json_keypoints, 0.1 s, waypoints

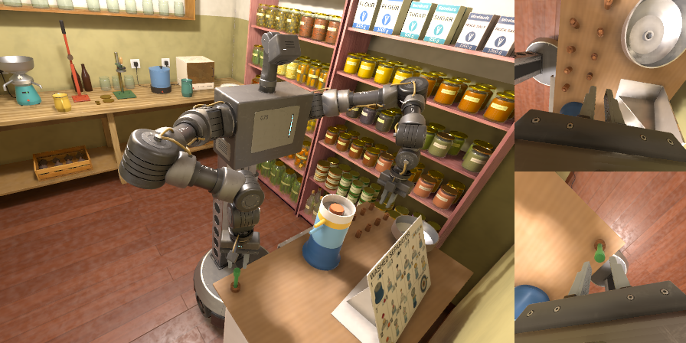R 419 -323 993, 0 0 -100, -55 -84 0, 34. L 511 294 1062, 0 0 -100, 100 8 0, 16. Base. Camera 847 -634 1685, -65 52 -55, 57 82 11
{"right": {"points": [419.5, -322.8, 1113.1, 433.8, -300.5, 993.0, 404.4, -345.4, 993.1]}, "left": {"points": [511.3, 294.3, 1182.3, 528.7, 295.3, 1062.2, 492.8, 292.4, 1062.4]}, "base": [0.0, 0.0, 0.000]}

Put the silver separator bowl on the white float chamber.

{"right": {"points": [418.0, -323.5, 1113.2, 433.1, -300.9, 993.3, 404.1, -346.0, 993.1]}, "left": {"points": [517.1, 325.3, 1166.3, 535.1, 326.9, 1046.3, 499.2, 324.0, 1046.3]}}
